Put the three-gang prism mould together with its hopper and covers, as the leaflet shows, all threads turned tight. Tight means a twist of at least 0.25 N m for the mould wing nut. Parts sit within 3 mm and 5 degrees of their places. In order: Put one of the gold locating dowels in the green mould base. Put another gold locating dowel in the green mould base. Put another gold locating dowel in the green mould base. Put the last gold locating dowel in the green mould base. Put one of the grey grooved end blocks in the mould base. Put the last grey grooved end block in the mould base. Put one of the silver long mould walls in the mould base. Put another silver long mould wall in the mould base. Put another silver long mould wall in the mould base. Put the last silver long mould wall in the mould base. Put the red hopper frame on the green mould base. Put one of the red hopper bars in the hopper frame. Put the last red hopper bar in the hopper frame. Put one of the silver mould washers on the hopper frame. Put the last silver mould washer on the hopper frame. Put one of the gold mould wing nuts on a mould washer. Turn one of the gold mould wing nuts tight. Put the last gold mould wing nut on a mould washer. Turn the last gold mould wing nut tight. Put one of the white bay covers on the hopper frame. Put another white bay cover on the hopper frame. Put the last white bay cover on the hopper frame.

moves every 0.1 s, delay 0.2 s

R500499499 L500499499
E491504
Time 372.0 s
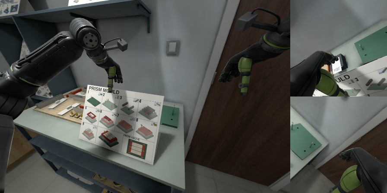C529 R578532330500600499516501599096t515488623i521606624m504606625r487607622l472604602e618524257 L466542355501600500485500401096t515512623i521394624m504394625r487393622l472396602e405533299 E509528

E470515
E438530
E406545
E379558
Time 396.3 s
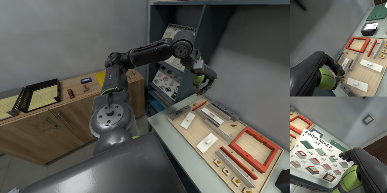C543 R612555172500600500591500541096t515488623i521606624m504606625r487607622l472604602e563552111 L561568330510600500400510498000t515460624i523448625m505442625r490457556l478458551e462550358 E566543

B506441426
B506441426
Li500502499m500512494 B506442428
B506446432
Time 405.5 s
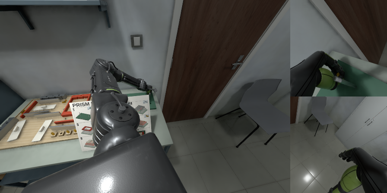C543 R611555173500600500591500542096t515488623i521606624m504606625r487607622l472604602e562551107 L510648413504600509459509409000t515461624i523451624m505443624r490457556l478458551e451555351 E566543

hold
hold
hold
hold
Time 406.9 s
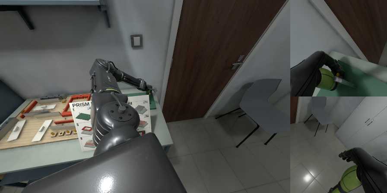C543 R611555173500600500591500542096t515488623i521606624m504606625r487607622l472604602e562551107 L510648413504600508459509409004t515463624i523449624m505439625r490457556l478458551e451555351 E566543

Lt500510500i500488501m502495501r500503504l501503504
Li500497501m501502501r500501505l501501505
L500496499r500500504
L500492498t501501500i500502500m500503500r500500504l500500503
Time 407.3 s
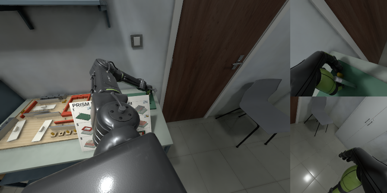C543 R611555173500600500591500542096t515488623i521606624m504606625r487607622l472604602e562551107 L510648413504600508459509409027t515475624i524433625m506432626r490460561l479461555e451555351 E566543

L501489499
L500486499t500497501r500500502l500500502
L500479499
L500471499t500497500r500500501
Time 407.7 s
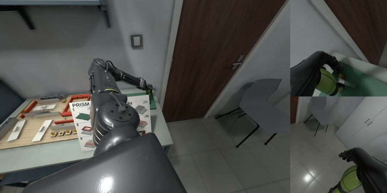C543 R611555173500600500591500542096t515488623i521606624m504606625r487607622l472604602e562551107 L510644413504600508459509409025t515475624i524435625m506435626r490460565l479461559e448554350 E566543

L500466499
L499463500
L500468500
L500477499
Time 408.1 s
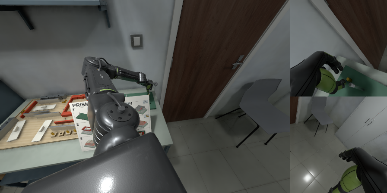C543 R611555173500600500591500542096t515488623i521606624m504606625r487607622l472604602e562551107 L510628413504600509459510409022t515472624i524435625m506435626r490460566l478461560e443550347 E566543

L501486499
hold
hold
hold
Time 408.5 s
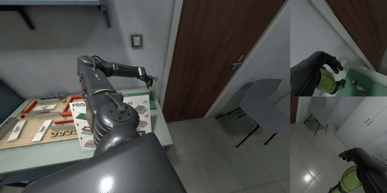C543 R611555173500600500591500542096t515488623i521606624m504606625r487607622l472604602e562551107 L510624413504600509459510409022t515472624i524435625m506435626r490460566l478461560e440549346 E566543

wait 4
B499500501
B491503505
B477508512
L495499499 B464513520
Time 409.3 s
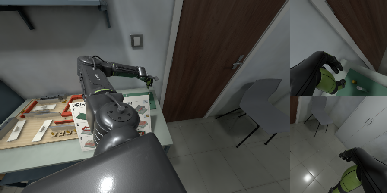C543 R611555173500600500591500542096t515488623i521606624m504606625r487607622l472604602e561551107 L510624413504600509459509409022t515472624i524435625m506435626r490460566l478461560e439549345 E566543

B454516526
B449518528
B449517527
B456515524
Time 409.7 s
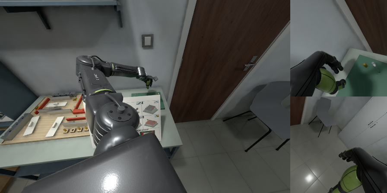C543 R610555172500600500591500542096t515488623i521606624m504606625r487607622l472604602e559552107 L509624412504600509459510409022t515472624i524435625m506435626r490460566l479461560e434548344 E566543

L507499499 B466512519
B480507512
B491503505
B490505506
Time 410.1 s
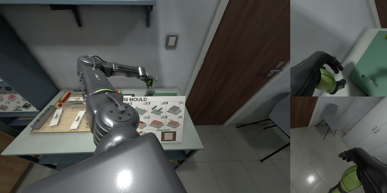C543 R613554173500600500591500541096t515488623i521606624m504606625r487607622l472604602e565551107 L512624413505600509459510409022t515472624i524435625m506435626r490460566l479461560e443549346 E566543

B477511512
L494499500500499499500 B463517520
B454521524
B450523526
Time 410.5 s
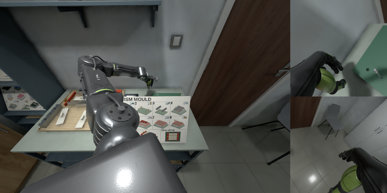C543 R611556173498600500591501542096t515488623i521606624m504606625r487607622l472604602e556552108 L508624413503600509459509409022t515472624i524435625m506435626r490460566l479461560e432549345 E566543

B452522525
B459519522
B470514516
B484507509
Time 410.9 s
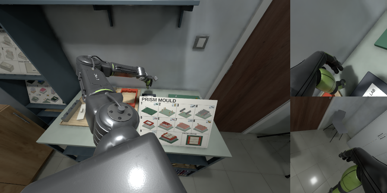C543 R612554173501600500591499542096t515488623i521606624m504606625r487607622l472604602e564551107 L511624413505599508460510409022t515472624i524435625m506435626r490460566l479461560e440549345 E566543

hold
hold
hold
hold
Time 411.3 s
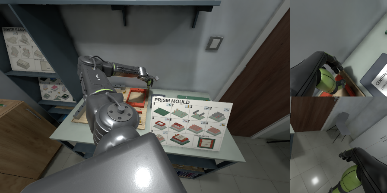C543 R612555173500600500591500541096t515488623i521606624m504606625r487607622l472604602e563551107 L511624413505600509459510409022t515472624i524435625m506435626r490460566l479461560e441549346 E566543

hold
hold
hold
hold
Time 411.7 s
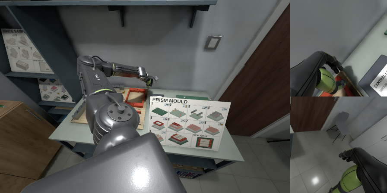C543 R611555173500600500591500542096t515488623i521606624m504606625r487607622l472604602e563551107 L510624413505600509459510409022t515472624i524435625m506435626r490460566l479461560e441549345 E566543

hold
L497499490500504500500
L493499480500509500500
L488498470500514500500
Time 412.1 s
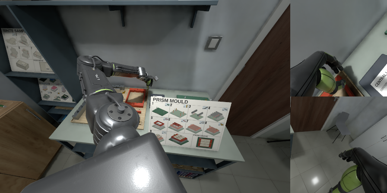C543 R611555173500600500591500542096t515488623i521606624m504606625r487607622l472604602e562551107 L510624412505600509459510409022t515472624i524435625m506435626r490460566l479461560e439548345 E566543

L486498463500517500500
L485499460499518500500
L486500460499519500500
L486501461499519500500
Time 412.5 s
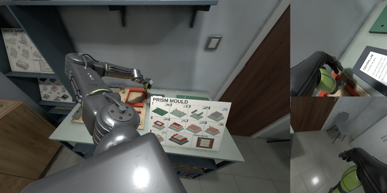C543 R612555173500600500591500542096t515488623i521606624m504606625r487607622l472604602e563551107 L505624399506600508440510421022t515472624i524435625m506435626r490460566l479461560e431541337 E566543

L487501464499519501500e501468490
L489500472500515501500e496483489
L492500480500511500500
L494500482499510500500
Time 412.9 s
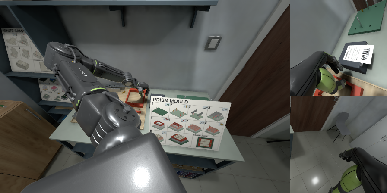C543 R611555173500600500591500542096t515488623i521606624m504606625r487607622l472604602e562551107 L498624382507600506419509442022t515472624i524435625m506435626r490460566l479461560e428531331 E566543

L494500482499510500500
L491501478499513500500
L488502472499517500500
L488502471500519500500
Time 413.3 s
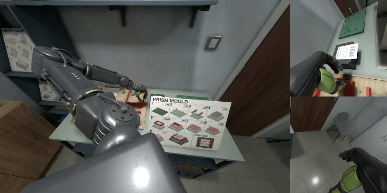C543 R612555173500600500591500542096t515488623i521606624m504606625r487607622l472604602e563551107 L495624375508600504412509453022t515472624i524435625m506435626r490460566l479461560e419539322 E566543

L488502472500519501500
L488503475500519501500
L488504478499519500500
L487505481499519500500
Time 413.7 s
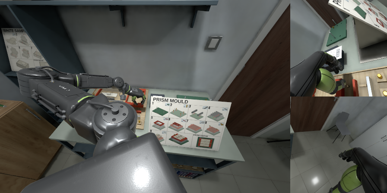C543 R612555173500600500591500542096t515488623i521606624m504606625r487607622l472604602e563551108 L490625362509600502403509479022t515472624i524435625m506435626r490460566l479461560e411549312 E566543

L488506484500519501500
L488506486500519501500
L489506486499519501500
L489510486499518501500
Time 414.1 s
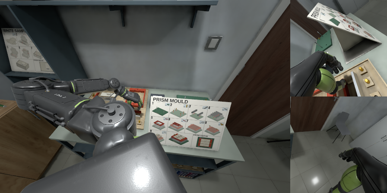C543 R612555173500600500591500542096t515488623i521606624m504606625r487607622l472604602e563551108 L484628353509600500401509508022t515472624i524435625m506435626r490460566l479461560e410555308 E566543

L490515487500517500500
L494519491500511500500
L498520496499505501500
L500513500
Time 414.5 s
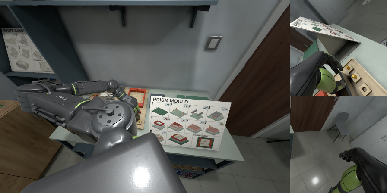C543 R612555173500600500591500542096t515488623i521606624m504606625r487607622l472604602e563551107 L480633347509600498406509534022t515472624i524435625m506435626r490460566l479461560e410558309 E566543

hold
L500500500
hold
L501500499
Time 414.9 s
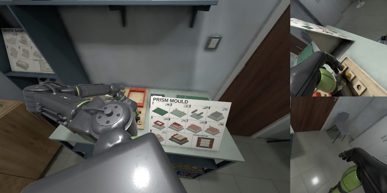C543 R612555173500600500591500542096t515488623i521606624m504606625r487607622l472604602e563551107 L479638347508600497407509536022t515472624i524435625m506435626r490460566l479461560e411560310 E566543

L502504496500499499500
L502509493
L501513493
L502515495
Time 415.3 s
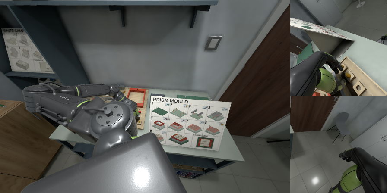C543 R612555173500600500591500542096t515488623i521606624m504606625r487607622l472604602e563551107 L479639346509600497407509535022t515472624i524435625m506435626r490460566l479461560e411560309 E566543

L502514498
L501511500
L500506500
hold
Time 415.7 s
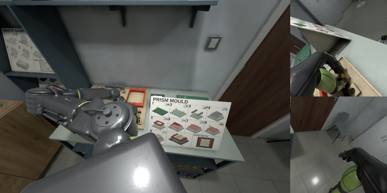C543 R612555173500600500591500542096t515488623i521606624m504606625r487607622l472604602e563551107 L480646344509600497407509535022t515472624i524435625m506435626r490460566l479461560e411563310 E566543

L501500500
hold
hold
hold
L501499501
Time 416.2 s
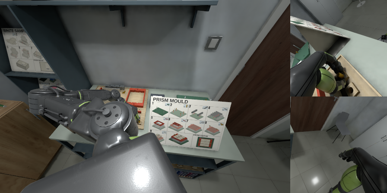C543 R612555173500600500591500542096t515488623i521606624m504606625r487607622l472604602e563551107 L480647344509600497407509535022t515472624i524435625m506435626r490460566l479461560e411564310 E566543

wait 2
Lt500496500i500505500m500505500
Lt500495500
Li500505500m500506500
Lt500496500i500505500m500506500
Lt500496500i500505500m500506500
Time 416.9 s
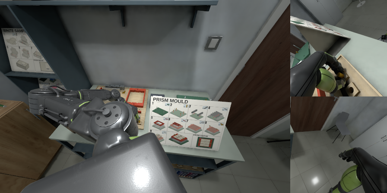C543 R612555173500600500591500542096t515488623i521606624m504606625r487607622l472604602e563551107 L480647344509600497407509535014t515468624i524439625m506439626r490460566l479461560e411563310 E566543

Lt500496500i500506500m500506500
Lt500495500i500506500m500501499
Lt500498499i500503499m500502498
Lt500491497i499504498m500505497r500500499l500500499
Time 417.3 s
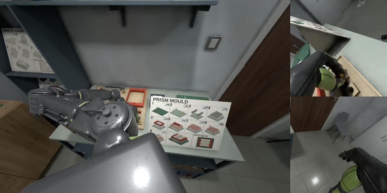C543 R612555173500600500591500542096t515488623i521606624m504606625r487607622l472604602e563551107 L480647344509600497407509535005t515465625i524445626m506445626r490460566l479461560e411563310 E566543

Lt501487495i498505497m500508497r500500497l501500497
L501499501
L501494500r500500497l501499497
L501489500i499506498r500500497
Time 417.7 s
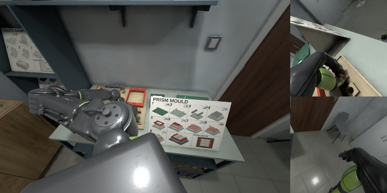C543 R612555173500600500591500542096t515488623i521606624m504606625r487607622l472604602e563551107 L480647344509600497407509535003t515463624i524446625m507445626r490460564l479461558e411564310 E566543

L500484500r500500497l500500498
L501479501500499499500r500500497l500500498
L508474509500498499500
L516470520499496500500r500499497l500499498
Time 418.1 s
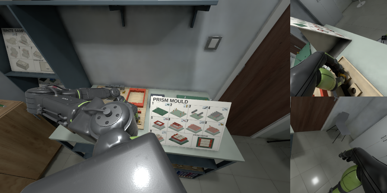C543 R612555173500600500591500542096t515488623i521606624m504606625r487607622l472604602e563551107 L480640344509600497407510535003t516463624i524446625m507445626r490460560l479460554e410560308 E566543

L523475531499494501500
L528483539500493500500
L531486542501493500500r499499499l500499498
L531486542501492500500
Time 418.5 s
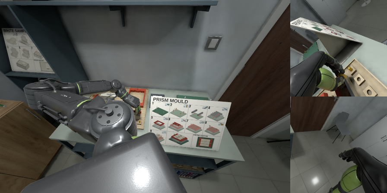C543 R612555173500600500591500542096t515488623i521606624m504606625r487607622l472604602e563551108 L489630356509599497404510527003t516463624i524446625m507445626r490459557l479459552e414558318 E566543

L530486541500492500500t501487496i498506497m499508496
L530486541500493500500t501488496r500499499
L530486541501493500500t501487495i498507497
L531486541501492500500t501488496i498506498r500499499
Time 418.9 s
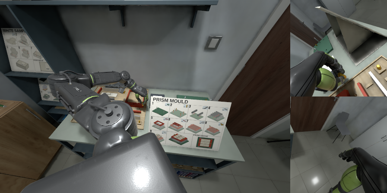C543 R612555173500600500591500542096t515488623i521606624m504606625r487607622l472604602e563551107 L502624375510600497402510516002t516463624i524446625m506446626r490458556l478458551e425557332 E566543

L531487540501492500500t501487495
L532487539501492500500t501485495i498508498m499509496
L534488538501491500500i498508497
L535489537501490500500
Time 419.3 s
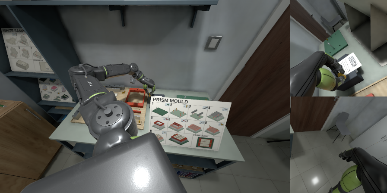C543 R611555173500600500591500542096t515488623i521606624m504606625r487607622l472604602e563551107 L515618393510600499401510504002t516463624i524445625m506446625r490457556l478458551e438556344 E566543

L538492535501489500500
L540494532501489500500
L543498526501488501500
L546502521501486501500
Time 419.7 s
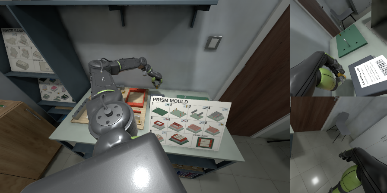C543 R611555173500600500591500542096t515488623i521606624m504606625r487607622l472604602e562551107 L529615407510600500401510490001t516463624i524446625m506446626r490457556l478458551e456554353 E566543

Re500500500 L549507512502485500500e539496509
L549512502502485500500t500485494
L547516493501486500500
L544521485501486500500
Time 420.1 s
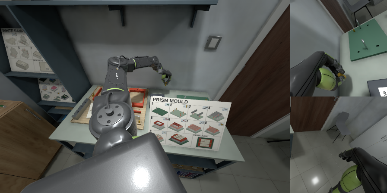C543 R611555173500600500591500542096t515488623i521606624m504606625r487607622l472604602e562551107 L550617415509600502405509470001t516463624i524446625m506446626r490457556l478458551e473553357 E566543

L543522481501486500500
L542522480501486500500e535499499
Re501500500 L538525482501488500500e535508497
L531529485501490499500e534514496
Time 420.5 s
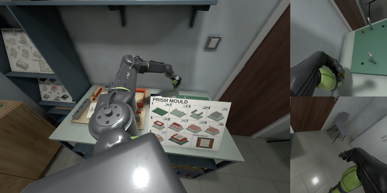C543 R611555173500600500591500542096t515488623i521606624m504606625r487607622l472604602e562551107 L572627408507600504415508448001t516462624i524446625m506446626r490457556l478458551e489553358 E566543

L519527490501493499500e526513496
L507521495
L500512499500499500500t499488496i498507497m500507496
Lt498490497i498505498m500506497
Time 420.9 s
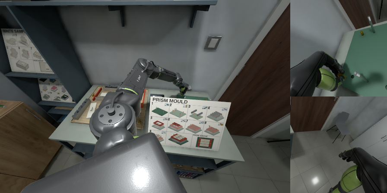C543 R611555173500600500591500542096t515488623i521606624m504606625r487607622l472604602e562552107 L581638404507600506420509440001t516462624i524446625m506446626r490457556l478458551e499558356 E566543

hold
Li499505498
hold
hold
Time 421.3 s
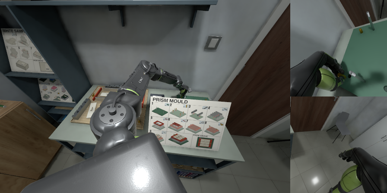C543 R611555173500600500591500542096t515488623i521606624m504606625r487607622l472604602e562552107 L582640404507600506421509440002t515463624i523446625m506446626r490457556l478458551e500559356 E566543

L499498499
L498498499
L498498499
hold
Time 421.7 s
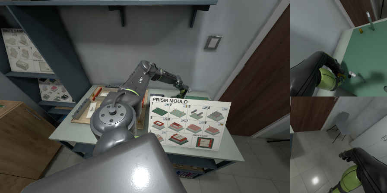C543 R611555173500600500591500542096t515488623i521606624m504606625r487607622l472604602e562552107 L581640404507600506421509440002t515463624i524446625m506446626r490457556l478458551e499559356 E566543

hold
L503502497
L506505495500500501500
L506507496
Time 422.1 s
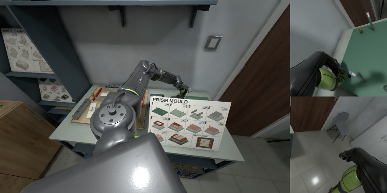C543 R611555173500600500591500542096t515488623i521606624m504606625r487607622l472604602e562552107 L582641404507600506421509440002t515463624i524446625m506446626r490457556l478458551e500559356 E566543

L503506498
L500504499
hold
hold
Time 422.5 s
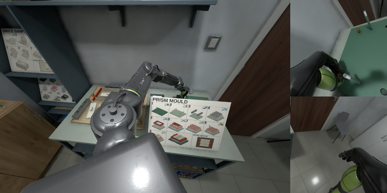C543 R611555173500600500591500542096t515488623i521606624m504606625r487607622l472604602e562552107 L584644403506600506420508440002t515463624i524446625m506446626r490457556l478458551e503561355 E566543

hold
L500498499
hold
L500500499
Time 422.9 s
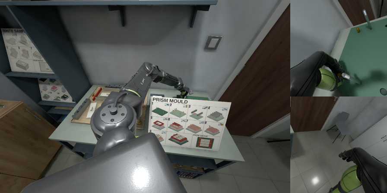C543 R611555173500600500591500542096t515488623i521606624m504606625r487607622l472604602e562552107 L584644403506600506420508440002t515463624i524446625m506446626r490457556l478458551e503561355 E566543

L499501499
L499503499
L499504499
L499503499
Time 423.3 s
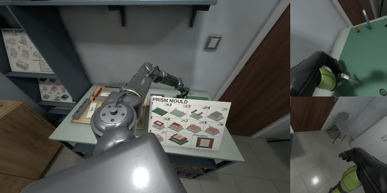C543 R611555173500600500591500542096t515488623i521606624m504606625r487607622l472604602e562552107 L584645403506600506420508440002t515463624i524446625m506446626r490457556l478458551e503561355 E566543

L499503500
L499504500
L499504499
L500503499
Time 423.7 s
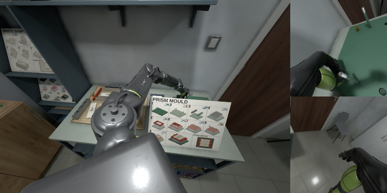C543 R611555173500600500591500542096t515488623i521606624m504606625r487607622l472604602e562552107 L584647403506600506420508440002t515463624i524446625m506446626r490457556l478458551e504563355 E566543

hold
Lt500488496m500507497
Lt501486495i498506498m500508496
Lt500488496i499505499m500507497
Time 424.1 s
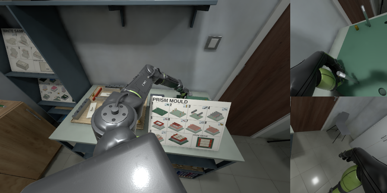C543 R611555173500600500591500542096t515488623i521606624m504606625r487607622l472604602e562552107 L584648403506600506420508440002t515463624i524446625m506446626r490457556l478458551e505563355 E566543

L499500499t500490497i499504499m500506497
Lt500497499i500502499m500502499
Lt500501500i500499499m500499500
Lt500503500i500497500m500497500
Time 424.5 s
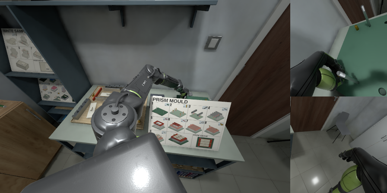C543 R611555173500600500591500542096t515488623i521606624m504606625r487607622l472604602e562551107 L584648403506600506420508440003t515463624i524446625m506445626r490457556l478458551e504563355 E566543

Lt500505500i500495500m500495500
Lt500509500i501489500m500489499r500502504l500502504
Lt500506500i500491500m500489499r500501504l500501503
Lt500503500i499495500m500494500r500502507l501502506
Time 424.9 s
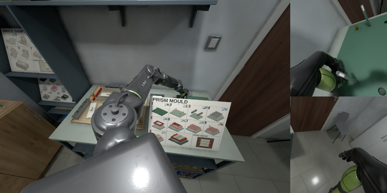C543 R611555173500600500591500542096t515488623i521606624m504606625r487607622l472604602e562551107 L584648403506600506420508440015t515469624i524440625m506439625r490458557l478459552e504563355 E566543

Lm500500501l500500503
Lm500502500r500500503l500500503e497505500
L499499499r500500502l500500502e493509500
Lr500500502e492513500
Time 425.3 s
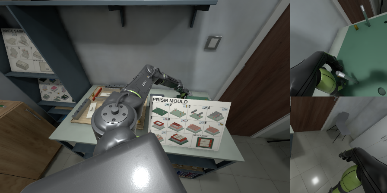C543 R611555173500600500591500542096t515488623i521606624m504606625r487607622l472604602e562552107 L584648403506600506420508440023t515472624i523435625m506434626r490460563l478460557e504564355 E566543

L499499500499499500500r500500502e493514499
Ll501500501e493513498
L499499500500500500500r500500501e495513498
Le495513498
